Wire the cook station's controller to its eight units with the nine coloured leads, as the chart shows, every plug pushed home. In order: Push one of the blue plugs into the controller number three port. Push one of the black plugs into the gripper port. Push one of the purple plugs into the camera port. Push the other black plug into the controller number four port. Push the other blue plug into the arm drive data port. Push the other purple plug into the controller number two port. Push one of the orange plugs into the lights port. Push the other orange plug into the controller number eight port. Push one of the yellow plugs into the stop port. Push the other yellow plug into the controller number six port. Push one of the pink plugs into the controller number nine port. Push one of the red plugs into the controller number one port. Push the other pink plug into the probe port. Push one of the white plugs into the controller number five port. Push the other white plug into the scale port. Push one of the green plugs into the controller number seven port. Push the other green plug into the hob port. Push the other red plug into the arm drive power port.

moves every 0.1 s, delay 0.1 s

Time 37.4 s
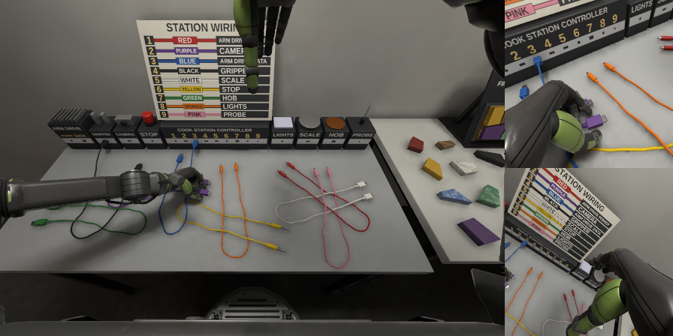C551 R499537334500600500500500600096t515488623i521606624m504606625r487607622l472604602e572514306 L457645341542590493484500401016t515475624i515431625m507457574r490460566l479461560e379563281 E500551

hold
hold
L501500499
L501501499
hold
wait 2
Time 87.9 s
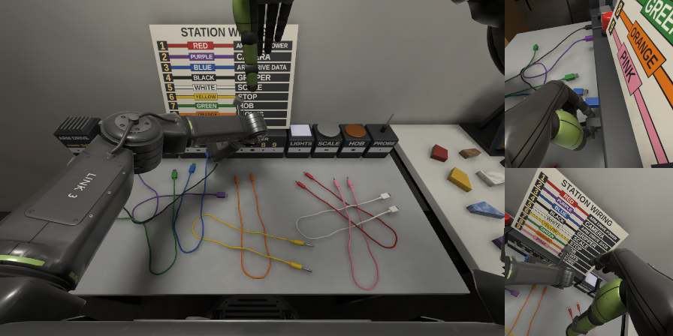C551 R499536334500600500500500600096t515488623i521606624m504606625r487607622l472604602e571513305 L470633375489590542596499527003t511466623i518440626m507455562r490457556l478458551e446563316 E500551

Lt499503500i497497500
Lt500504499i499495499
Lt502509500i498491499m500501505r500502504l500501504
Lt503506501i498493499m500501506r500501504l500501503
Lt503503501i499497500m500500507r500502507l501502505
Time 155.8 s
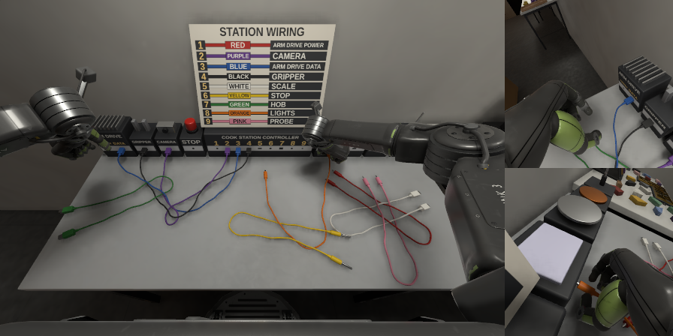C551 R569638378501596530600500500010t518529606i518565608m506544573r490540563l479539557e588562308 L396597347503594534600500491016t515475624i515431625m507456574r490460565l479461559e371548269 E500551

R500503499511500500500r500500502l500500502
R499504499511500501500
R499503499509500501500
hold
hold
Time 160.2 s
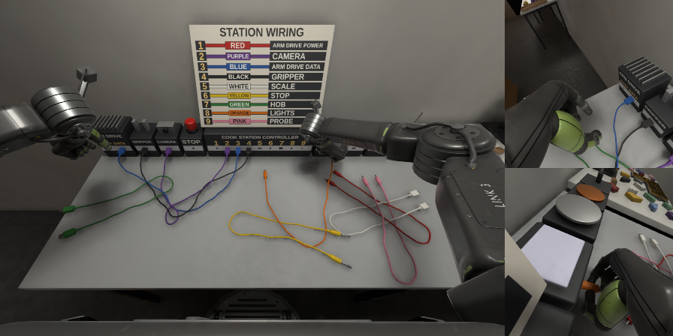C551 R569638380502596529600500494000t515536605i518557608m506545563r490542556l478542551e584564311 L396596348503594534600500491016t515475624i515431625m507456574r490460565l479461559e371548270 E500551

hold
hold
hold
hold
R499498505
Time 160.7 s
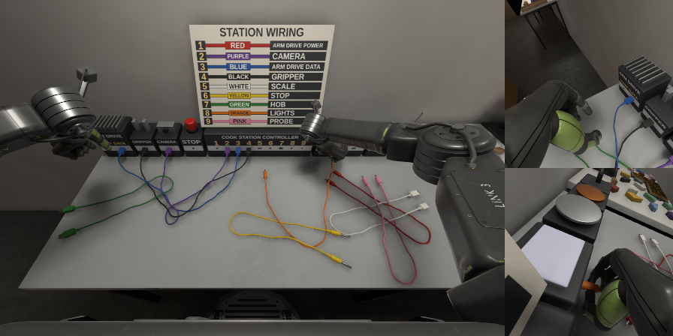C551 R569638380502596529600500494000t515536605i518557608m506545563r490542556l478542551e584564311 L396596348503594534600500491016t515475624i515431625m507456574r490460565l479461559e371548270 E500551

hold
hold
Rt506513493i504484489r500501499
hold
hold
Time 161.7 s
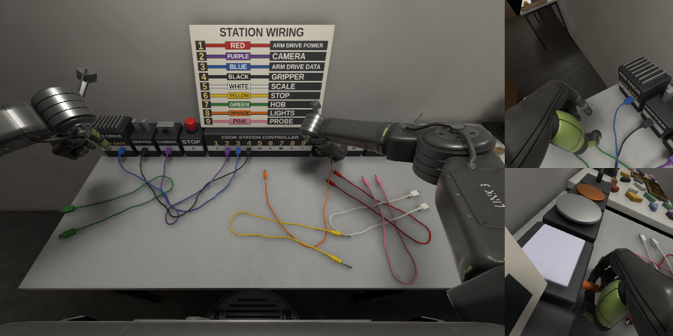C551 R569639380502596529600500494000t516536605i518557607m506545563r490543556l478542550e584564311 L396596348503594534600500491016t515475624i515431625m507456574r490460565l479461559e371548270 E500551

hold
hold
hold
hold
hold
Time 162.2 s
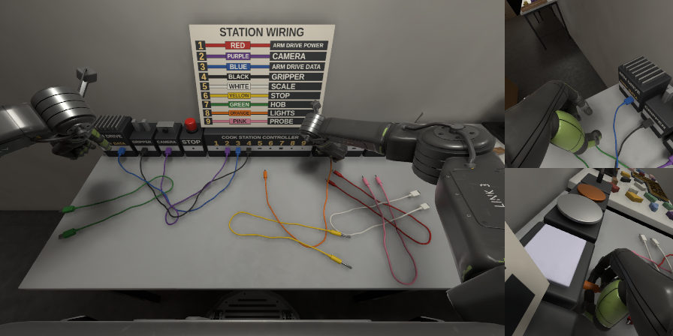C551 R569639380502596529600500494000t516536605i518557607m506545563r490543556l478542550e584564310 L396597348503594534600500491016t515475624i515431625m507456574r490460565l479461559e371548270 E500551

R499497504501501500500
R498497504501503500500
R497497505500504500500
R498497507500504500500t505513494
R498497508501503500500
R499497509501502500500
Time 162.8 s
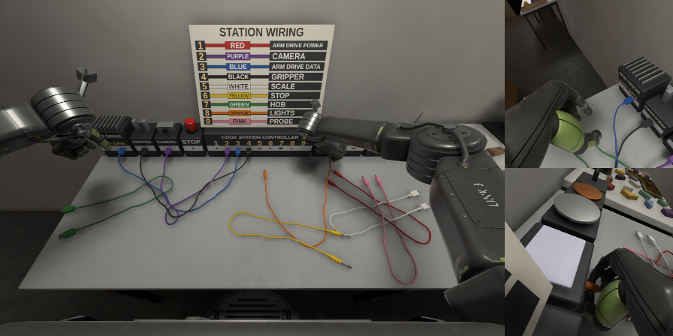C551 R569639380503596528599500489000t516536604i518557607m506545563r490543556l478542550e581564311 L396596348503594534600500491016t515475624i515431625m507456574r490460565l479461559e371548270 E500551

Rt503514493i503484491
hold
R499496508501500500500
hold
hold
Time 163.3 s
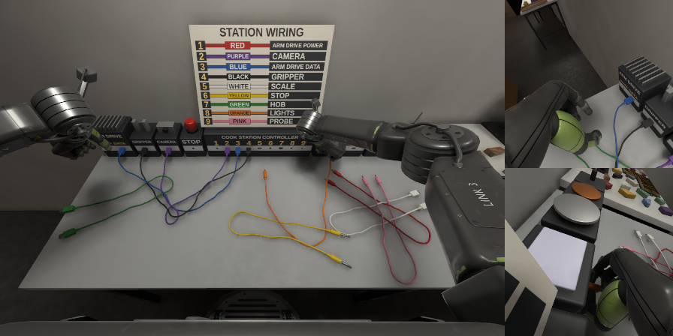C551 R569639381505596528599500486000t514537604i519557608m506545563r490543556l478542550e580565312 L396596348503594534600500491016t515475624i515431625m507456574r490460565l479461559e371548270 E500551

hold
hold
hold
R499497502501495500500
R500498497501491501500
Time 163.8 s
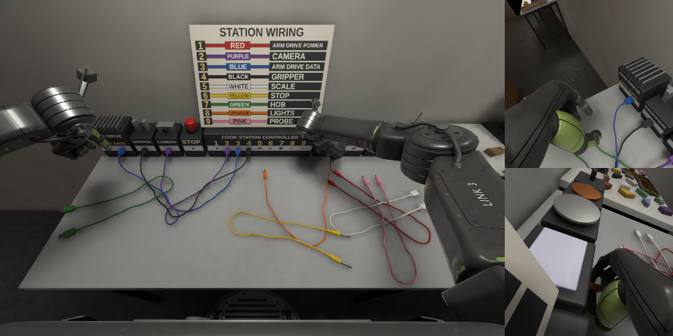C551 R569639381505596529599499486000t514537604i519558608m506545563r490543556l478542550e580565312 L396596348503594534600500491016t515475624i515431625m507456574r490460565l479461559e371548270 E500551

R500498497500492501500
hold
hold
R500498498
hold
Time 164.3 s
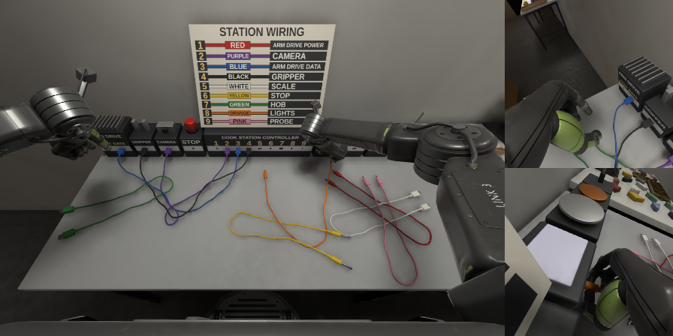C551 R569639379501596529600500494000t516537605i519558608m506545563r490543556l478542550e584564310 L396597347503594534600500491016t515475624i515431625m507456574r490460565l479461559e371548269 E500551

hold
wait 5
Rt502513494
Rt501506497i501492496
Rt500499500i500499500
Rt500498500i500502500
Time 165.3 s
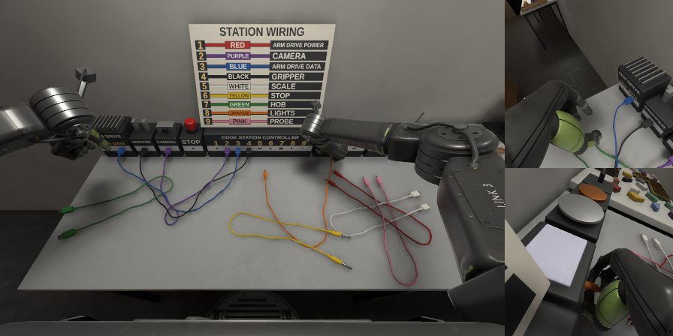C551 R569639379501596529600500495000t516536605i519558609m506545563r490543556l478542550e585563309 L396596347503594534600500491016t515475624i515431625m507456574r490460565l479461559e371548268 E500551

Rt500496500i500504500
Rt500494500i499508499m500499503r500499502l500499502
Rt501493501i499508498m500499507r500499503l500498505
Rt501497501i499504499m500498507r500498507l500499504
Ri499500500m500500506l501499506
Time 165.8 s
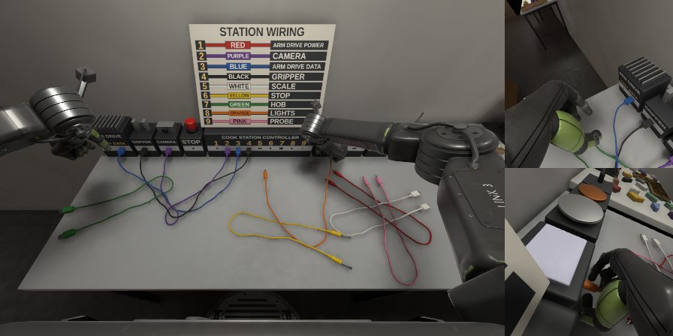C551 R569638379501596529600500495012t517528606i518567608m506543568r490541558l478540554e585563309 L396597347503594534600500491016t515475624i515431625m507456574r490460565l479461559e371548269 E500551

R499492497m500500504
R496479494m500501503r500500502l501499504
R486470490r500500502
R473469486m500500501r500500502l500500501
R463474484r500500502
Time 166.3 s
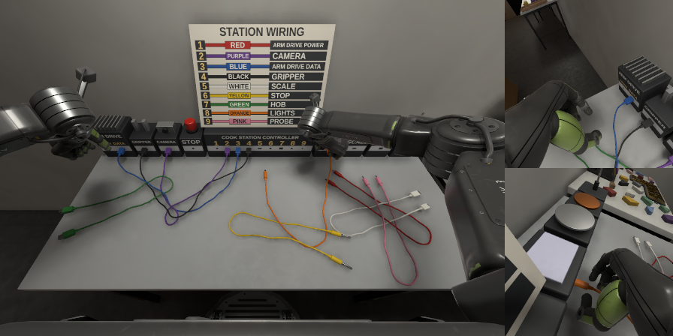C551 R564630376501596529600500495011t517529606i518566608m506544574r490540564l479539559e586559309 L396597347503594534600500491016t515475624i515431625m507456574r490460565l479461559e371548269 E500551

R457479483
R455487483
R454494483
R454500483e466500510
R454505483e462498509
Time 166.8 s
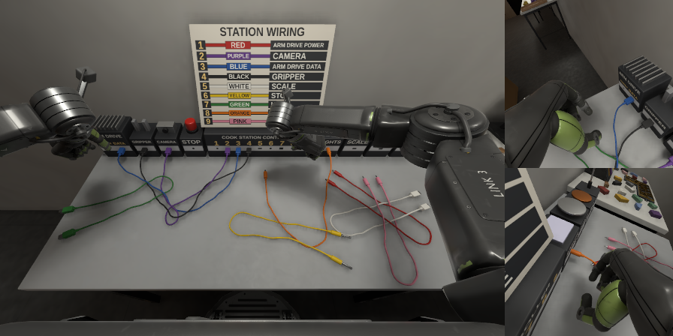C551 R541622368501596529600500495011t517529606i518566608m506543574r490540566l479539560e577556313 L396597347503594534600500491016t515475624i515431625m507456574r490460565l479461559e371548269 E500551

R456513484
R460522485500500500500
R464530485
R465530486500498500500
R470526487500497500500
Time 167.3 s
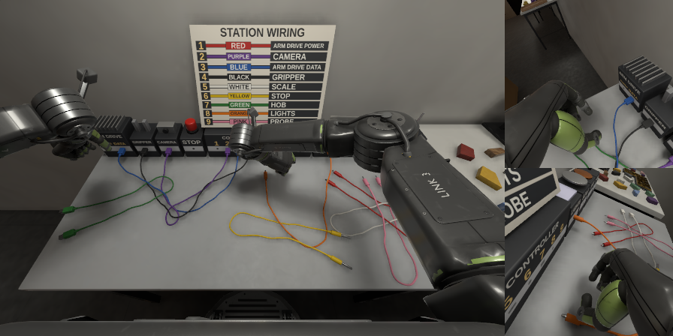C551 R518634360502596529600500495011t517529606i518566608m506543574r490540566l479539560e557562316 L396597347503594534600500491016t515475624i515431625m507456574r490460565l479461559e371548269 E500551

R477520490500497501500
R487512493500497501500e489514497
R496505496
R501500499
hold
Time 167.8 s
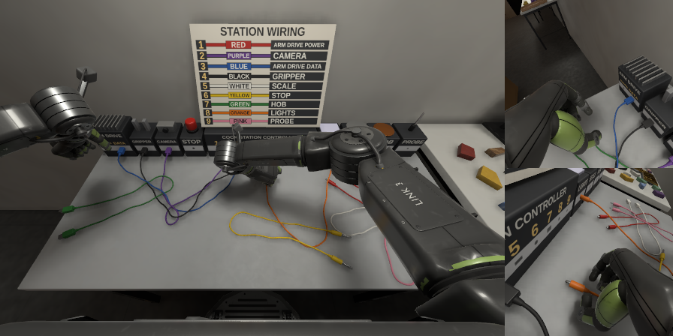C551 R509641356500596529600500499011t517529606i518566608m506543574r490540566l479539560e548569315 L397596347503594534600500491016t515475624i515431625m507456574r490460565l479461559e372548269 E500551

hold
hold
R502502502
R504505506
R505508508e498510497
R505509508e498515496
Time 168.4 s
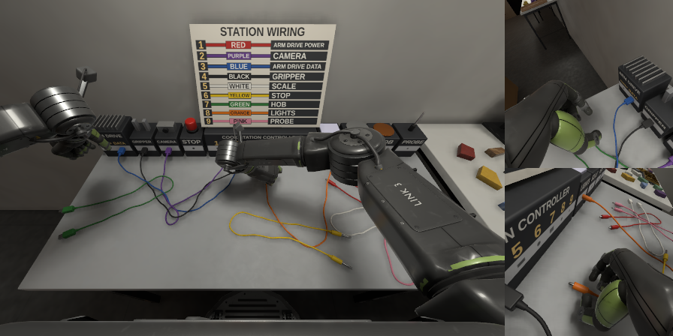C551 R510643358500596529600500499011t517529606i518566608m506543574r490540566l479539560e548570315 L396596347503594534600500491016t515475624i515431625m507456574r490460565l479461559e372548269 E500551

R504511505e496515496
R502512501501500500500e498513495
R501509499e497511496
R501505499e498508497
Re498505498
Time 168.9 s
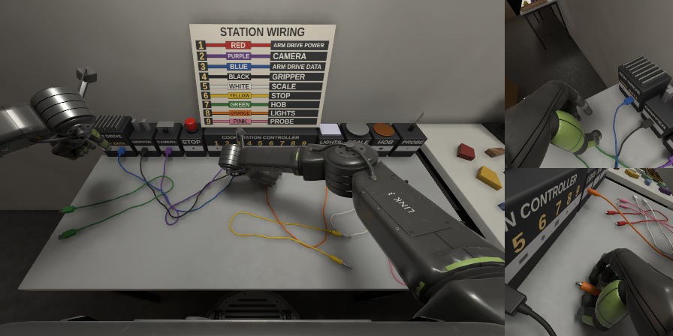C551 R511649360500596529600500499011t517529606i518566608m506543574r490540566l479539560e547577312 L396597347503594534600500491016t515475624i515431625m507456574r490460565l479461559e372548269 E500551

hold
Ri500499500
hold
hold
R501500499t500499501
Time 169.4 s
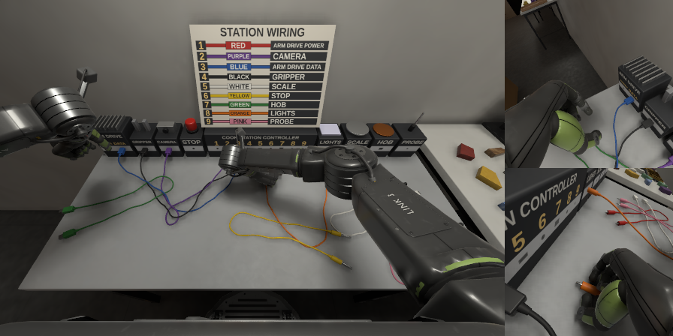C551 R511649360500596529600500499010t517529606i518565608m506543574r490540566l479539560e547578312 L396597347503594534600500491016t515475624i515431625m507456574r490460565l479461559e372548269 E500551

Rt500504501i500495500
R501499498
R501498497t500504500i500495500
Rt500503500i501495500
Ri501495500
Ri500497500
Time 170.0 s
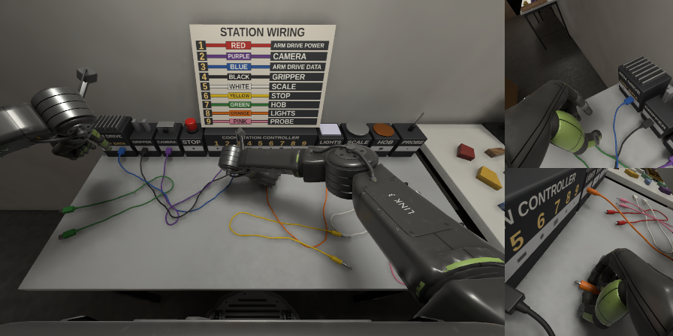C551 R511649360500596529600500499003t518533606i518559608m506543574r490540566l479539560e548578312 L397597347503594534600500491016t515475624i515431625m507456574r490460565l479461559e372548269 E500551

Rt501504497i501495497m500500499r500500499l500500499
R501497499t501510494i502490493m500500497r500500497l501500497
R501493499t502515491i503485490
R503482499i503487491m500500497r500500497l501501497
R507473498t502516492i503485491m500500497r500500497
